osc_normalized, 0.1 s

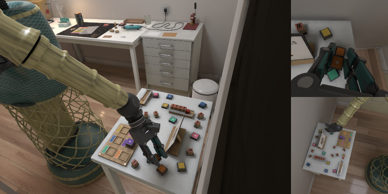R 850 -251 829, 50 -24 -83, -41 -91 1, 31. Base. Camera 991 -582 1427, -33 70 -64, 93 35 -10

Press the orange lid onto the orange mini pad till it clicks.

[0.055, -0.034, -0.006, 0.000, 0.000, 0.000, 0.66, 0.000, 0.000, 0.000]
